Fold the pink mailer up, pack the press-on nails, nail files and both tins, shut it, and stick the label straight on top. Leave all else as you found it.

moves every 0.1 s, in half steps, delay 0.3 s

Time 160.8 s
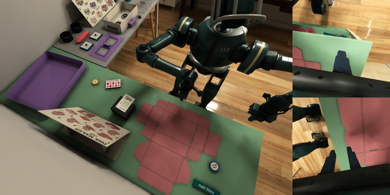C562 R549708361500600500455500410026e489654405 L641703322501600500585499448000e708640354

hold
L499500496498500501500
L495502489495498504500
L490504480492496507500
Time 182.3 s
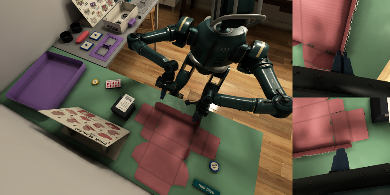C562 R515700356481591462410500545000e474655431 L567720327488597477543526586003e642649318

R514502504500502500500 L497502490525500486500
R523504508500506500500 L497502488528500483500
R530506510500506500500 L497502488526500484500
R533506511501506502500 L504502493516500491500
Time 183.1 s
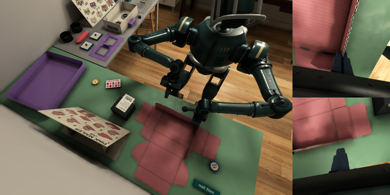C562 R523701358479591463413500549000e476655427 L566720325500600500546500589002e639651318

R534506511502506499500 L552504499501512498500
R534504511502508499500 L554504499501514498500
R534504511500508500500 L554504499501512498500
R533506511500508500500 L548502500501510498500
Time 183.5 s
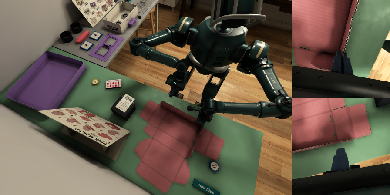C562 R530702361477591464416500554000e479655420 L574720325500600500552500585002e645651318

R532506509500506500500 L540502501499510498500
R532508509500506500500 L529502498499508498500
R532514509500506500500 L520502498
R523540508500506500500
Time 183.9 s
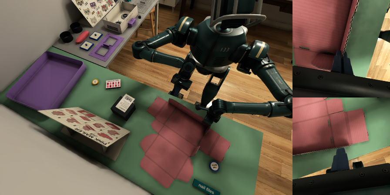C562 R538703363475591466419500559000e483655414 L585720325500600500559500580002e656652319

R514568506
R507570502
R498556499500500500500e504522499
R473532487e486506517 Le496494499
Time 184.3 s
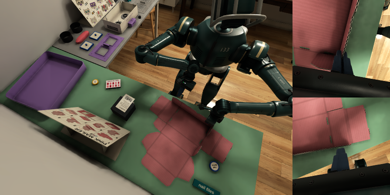C562 R544710365474591467422500562000e487658408 L588720324500600500562500579002e661652319

R453510474
R457500461
R475498445
R493498435
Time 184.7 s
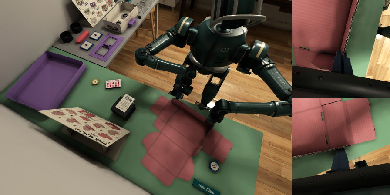C562 R541720363474591467422500562000e487663408 L588720324500600500561500579002e660652319

R509498433
R522500439
R531500451
R540500467
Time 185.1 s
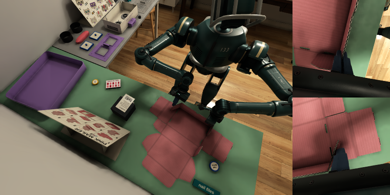C562 R536720351474591468422500562000e486663409 L588720324500600500560500580002e660651319

R549500483
R556500498
R555500509
R534502509
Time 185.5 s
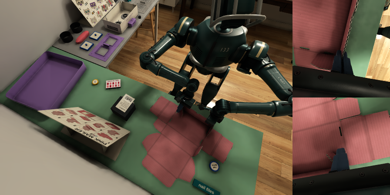C562 R543720342473591467422500562000e494664400 L588720324500600500561500579002e660651319

hold
R501502502
hold
R500498500
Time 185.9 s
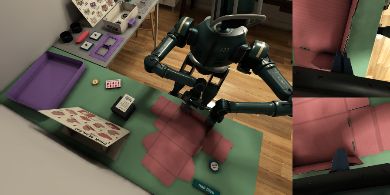C562 R552720342474591467422500562000e500664395 L588720324500600500562500579002e660651319

R494480502
R485456500500498500500
R472436498501488502500e474456518 Le496500499
R460430493502474501500
R448452488505454503500
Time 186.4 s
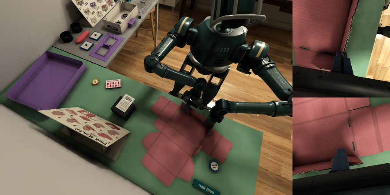C562 R552718343474591467422500562000e500664395 L588720324500600500562500579002e660651319

R440478487506434505500
R437490485506424507500
R437492483506422507500
R435496484506422507500
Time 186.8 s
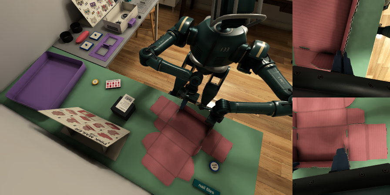C562 R544706341479591464411497545000e492656402 L588720324500600500562500579002e660651319

R433500486502422506500
R426512482487424500500 L502502499503500503500
R419524480476428490500 L503500497506500507500
R420532482469438488500 L503500497507500508500
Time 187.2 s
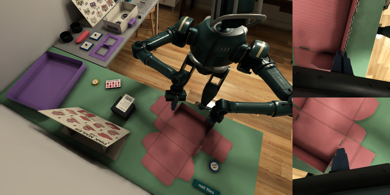C562 R529704338497592462401492489000e482656415 L588720324500600500562500579002e660651319

R426534482467446487500 L503500497507500508500
R437544485469454486500 L503502497506500507500
R448564486474462489500 L502502499506500507500
R466576489481474493500 L502502499
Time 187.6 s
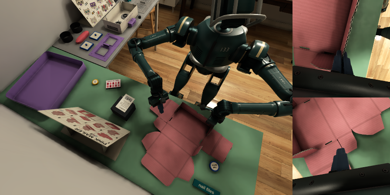C562 R512709335523586454419490442000e475664431 L588719324497600502562500579002e663652320

R489568493
R509546489 L502504499502500501500
R525518480
R529494477501500502500
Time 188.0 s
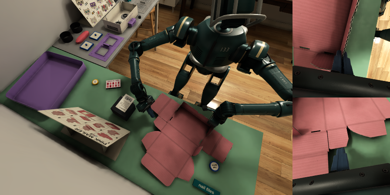C562 R501722333544574448437484424000e475677436 L589719324493600505562500579002e666652321

R522472483499500502500e499482484 L500504500
R519462488499500504500e497474488
R521462485501500510500 L497504503499502498500
R530468481505502515500 L495504504496502495500
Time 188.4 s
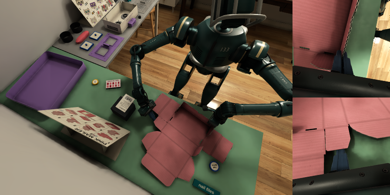C562 R505727329544573448438483423000e477679432 L589719324493600505561500579002e666652321

R536478475508504521500 L495506504494502493500
R541490469511506524500 L497504503494500495500
R544502464512508528500 L496504501496500495500
R544510464512508528500 L499506504487502504500
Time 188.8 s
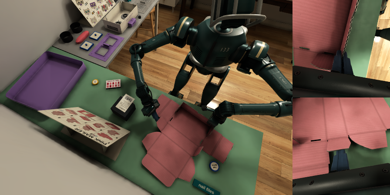C562 R509719326538577449439479424000e477673428 L589719324496600504561500579002e664652320

R541512469512508526500 L508508512464502525500e541494513
R536516473511508524500 L515508521449502538500e564500519
R532526474512508526500 L511506517464504527500e544506514
R529536477514508527500
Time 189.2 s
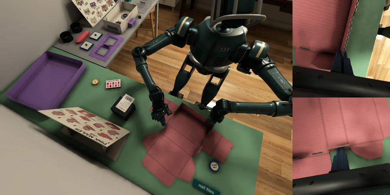C562 R519719318520587455440474425000e483667414 L588720324497600497561504579002e662652320

R522538483511508524500
R516534489508506519500 L498502501502502499500
R507522494
R501504498
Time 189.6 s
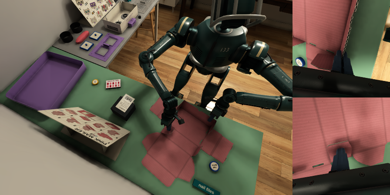C562 R526724313500593463440470425000e494664400 L590720327479593471557536574002e671652323

R493466504500500500500
R488426510 L501502502500502500531
R485396513
R482390518502500499540 L500496500
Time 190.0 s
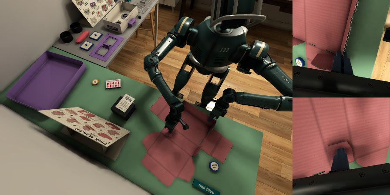C562 R528728311491594466441468426000e499664395 L590720327479594472557535574002e671652322

R480430523511502501540 L506456507
R477484528521504502540 L513412515
R478510532528504502540 L508412512502496501500
R478512532525504501540 L499438504505490503500
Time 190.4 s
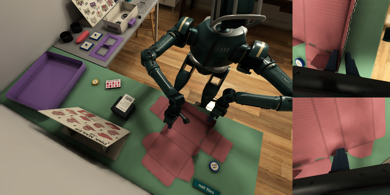C562 R525708314491594467441468426002e495654399 L590720327478594472558535573026e671652323

R485506519517502501540 L489464493514472504500
R493502506506502500540 L480480487526454509500e480486496
R500502500500500500540 L473490485533442513500e477492494
R500502500500500500540 L470496484536436514466e481500493
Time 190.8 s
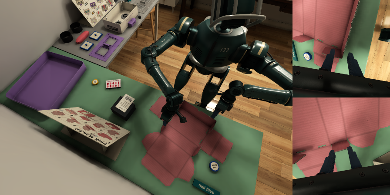C562 R520707320490598484439481423038e496652398 L592704330478594473555535576033e675646325

R500500500500500500539 L470500484535434513500
L468498482535434513500
L468498482536434514500
L468498482534434515500
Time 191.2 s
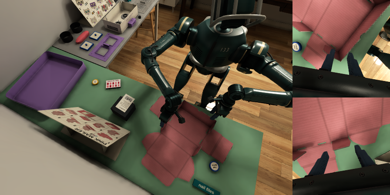C562 R519708321489599487439483423074e497652398 L586701327479597487517517597029e671644324

L468498482534436515500e495506497
L466498485534436515500
L460508491534444517500
L452522500533458521500
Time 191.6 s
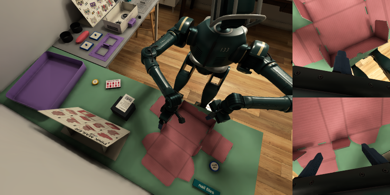C562 R519707321489598486439483423104e496652398 L579700323473596502467489594000e668646322

L438546516528480529500
L425568535523498535500
L421578549519508534500
L424576552514508531500e464558492
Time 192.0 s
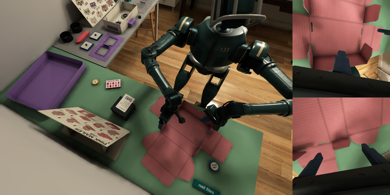C562 R519707321489598486439483423104e496652398 L570702321459590513436461566000e666650321

L436572550506506521500
L449570546
L468558532
L489540512
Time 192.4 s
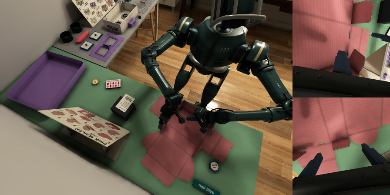C562 R519707321489598486439483423104e496652398 L554718330439575526448438559000e660663319

L501524502500500500500
hold
hold
hold
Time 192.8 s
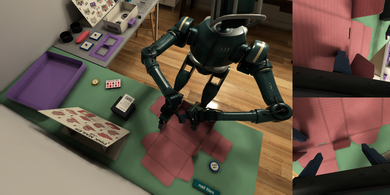C562 R519707321489598486439483423104e497652398 L546728336436572527452435559000e652669319

hold
hold
R497502497
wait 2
R498502499
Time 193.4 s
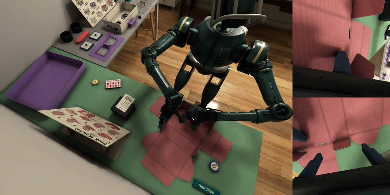C562 R519707321489598486439483423104e497652398 L546728336435571527452434558000e653669319

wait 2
R496534493
R494566487500502500500
R494578485
R494570487500502500492
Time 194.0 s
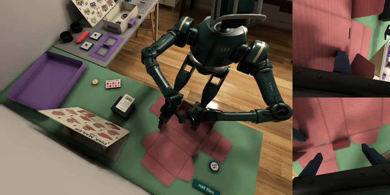C562 R519708321489598486439482423104e497652398 L546728336435571527452434558000e653669319

R502546499
R507516510500500500484
R510492512
R507482510
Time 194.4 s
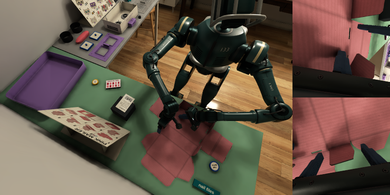C562 R518724319489599487437483424096e498660396 L546728336435571527452434558000e653669319

R513476515502500499500
R517472522505500496500
R523470527508500493500
R526472532512500492500
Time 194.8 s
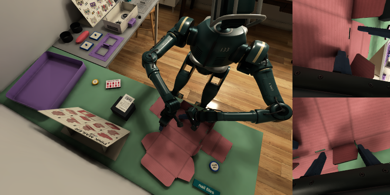C562 R520722321489598487438483424084e497660397 L546728336435571527452434558000e653669319

R532478536519498486500
R535486540524498482500
R535492542525500480500
R534498544525500480500
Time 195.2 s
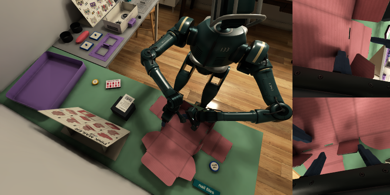C562 R524713326492599491437488423086e496656398 L546728336435571527452434558000e653669319

R531506541526498482503
R530512537522498483511
R530518537517500487500
R525526534510500493489
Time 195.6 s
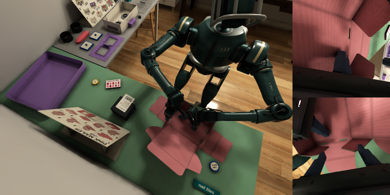C562 R531709334505600505437507423085e495655399 L546728336435571527452434558000e653669319

R515530521502500501500
R502530508493500506483
R496524499492500507500e493496506
R495520497493500506497
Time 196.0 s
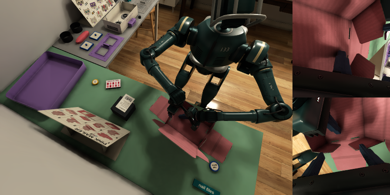C562 R536710341509599511437514423088e495656399 L546728336435571527452434558000e653669319

R494522495493500506500
R494522495493500506494 L504520501
L510508491
R499520502502500499495 L523490479498502494500
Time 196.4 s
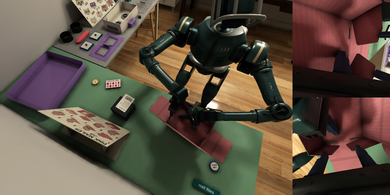C562 R536712341502600503437503422072e493655401 L546728336435571527452434558000e653669319

L543464456491498490500
R501516502502500499495 L556436444482496489500
L567428438473492481500
L574432438465488473538
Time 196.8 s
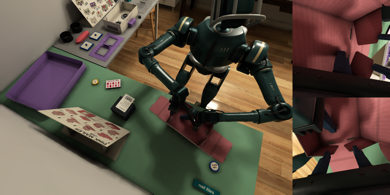C562 R535713340499600499437499423060e493655401 L550726333437573527450436559000e654669319

L571442437457484467500
L567454436454480464500
L564468435454478466500e498448507
L563480437457480469500e500458506
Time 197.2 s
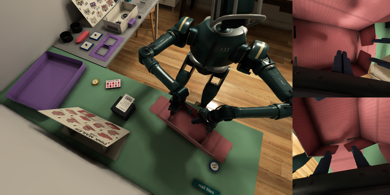C562 R535713340499600499437499423054e493655401 L564711320448585505438459566006e665656320

L552492449471488479500
L536502466486494489500
L520504482
R501514502 L507502494
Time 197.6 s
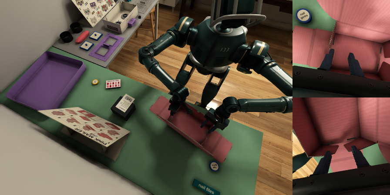C562 R535713340499600499437499423054e493655401 L578705307471591470423496564038e667645322

hold
hold
hold
hold
L498502499
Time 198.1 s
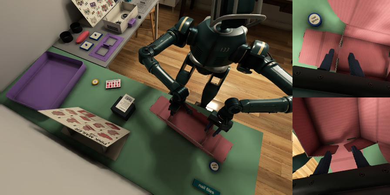C562 R535713340499600499437499423054e493655401 L581706304474591467422500562038e669645323

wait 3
R501514502501500498493 L498548492
L496592487500500500486
L494598487e480534489
R500510500502500499500 L493572490500500500463
L494540495
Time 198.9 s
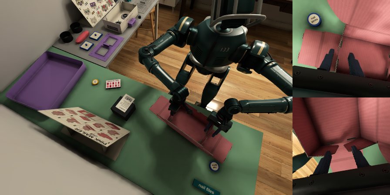C562 R535713340500600499437499423050e492655402 L581710303474591467422500562038e668647322

L499514498
hold
hold
hold
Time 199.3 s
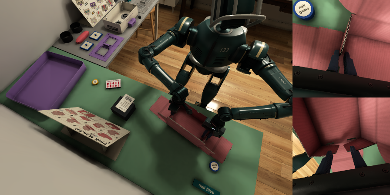C562 R535713340500600499437499423047e492655402 L580726301474591467421500562009e664653320

R501506502
R501478502
R499450502501502498500
R493454506498516494500
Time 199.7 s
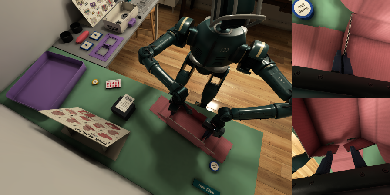C562 R535713340500600499437499423047e492655402 L580726301474591467421499562002e664653320

R486480515492534488500
R477494521488552481500
R471494528484566475460
R467492529482572474460
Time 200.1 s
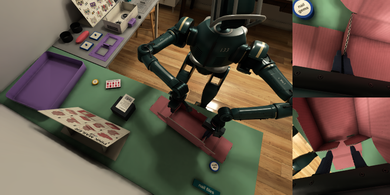C562 R535706341503600498430500428047e491652403 L580726301473591467421499562002e665653320

R465492529482572474460
R465494529484572474463
R464492527484572474500
R462492528484572474500
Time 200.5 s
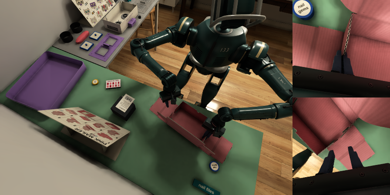C562 R528704347515597480405508470032e480655418 L580726301473591467421499562002e665653320

R460494528484570474500
R457502530481558472500
R450516529479544471500
R442542530474516470500e500526619
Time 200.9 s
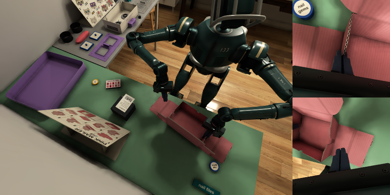C562 R520702354516589458406527521000e472658438 L580726301473591467421499562002e665653320

R435562528471492471500e508522619
R440558524472488475500
R453542518476490482500
R474522510487494491500
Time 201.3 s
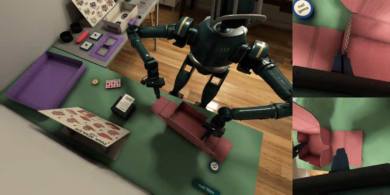C562 R509708361524576440421551534000e471663461 L580726301473591467421499562002e665653320

hold
R499500498
hold
hold
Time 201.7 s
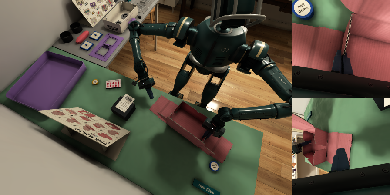C562 R500716364535564432426564521000e473666475 L580726301473591467421499562002e665653320

L499506498
L499512498
L502518499
L502524499
L502526499
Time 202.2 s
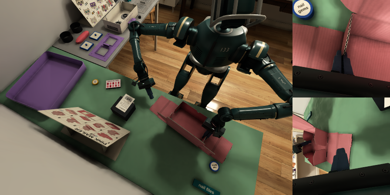C562 R500716364535564432426563521000e473666475 L580726301473591467421499562002e665653320

R499502498500500500500
hold
hold
L503528497499502498507
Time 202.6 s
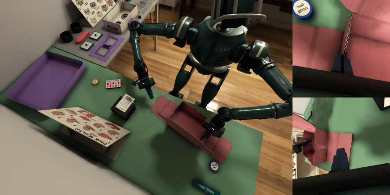C562 R501716365535564432425563521000e473666475 L579726301473591467421499562002e664653320

L503532497
hold
hold
hold
hold
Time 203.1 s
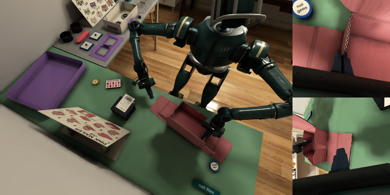C562 R501716365535564432425563521000e473667475 L580727301473591467422500563003e664654320

R502520499 L501510498501500504490
R504538499 L501510498505500509500
R504546501 L501512498507500510500
R508542498 L501512498507500510500
